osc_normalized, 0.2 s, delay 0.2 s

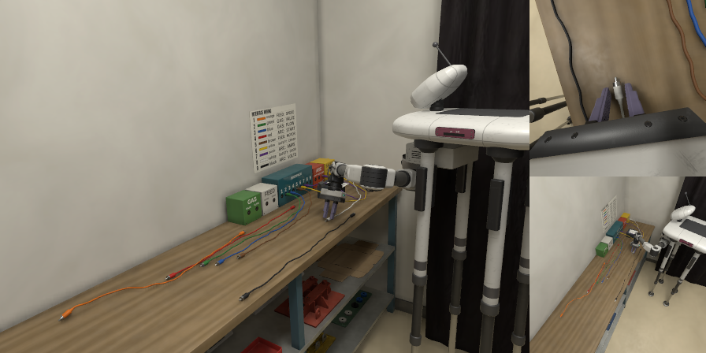R 507 282 24, -9 41 -91, 98 21 0, 26. Base. Camera -655 1452 668, 79 -56 -26, -59 -80 -7

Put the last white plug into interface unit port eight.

[0.002, -0.002, -0.012, 0.000, 0.000, 0.000, 0.52, 0.000, 0.000, 0.000]
